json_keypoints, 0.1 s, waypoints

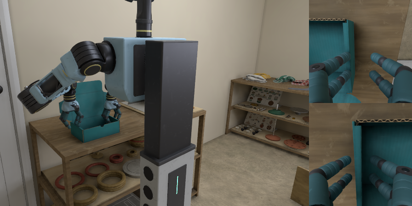R 459 -100 52, 1 0 -100, 2 100 0, 31, tips 18 -23 131, 19 24 131, -19 23 131, -19 -24 131. L 464 142 90, 0 -3 -100, 2 100 -3, 33, tips 18 25 131, 19 -24 131, -19 -25 131, -19 24 131. Base. Camera -687 622 565, 70 -65 -28, -68 -74 2
{"right": {"points": [458.1, -99.9, 172.3, 458.2, -125.6, 52.4, 459.4, -74.6, 52.3], "thumb": [18.3, -23.3, 130.8], "index": [18.6, 23.9, 130.6], "middle": [-18.6, 23.0, 131.2], "ring": [-18.6, -23.5, 130.9]}, "left": {"points": [463.6, 145.0, 209.5, 464.4, 168.2, 88.8, 463.4, 115.4, 90.2], "thumb": [18.3, 24.7, 130.7], "index": [18.6, -24.4, 131.2], "middle": [-18.6, -24.6, 131.2], "ring": [-18.6, 24.4, 131.2]}, "base": [0.0, 0.0, 0.000]}

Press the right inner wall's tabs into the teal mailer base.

{"right": {"points": [462.4, -107.4, 159.2, 461.2, -122.2, 38.2, 462.2, -78.8, 40.7], "thumb": [18.3, -20.0, 130.8], "index": [18.6, 20.2, 130.6], "middle": [-18.6, 18.9, 131.2], "ring": [-18.6, -19.2, 130.9]}, "left": {"points": [462.6, 142.5, 199.5, 463.6, 174.4, 79.6, 462.7, 111.8, 79.3], "thumb": [18.3, 25.4, 130.7], "index": [18.6, -34.1, 133.2], "middle": [-18.6, -22.7, 130.8], "ring": [-18.6, 24.3, 131.2]}, "base": [0.5, 0.4, 0.001]}
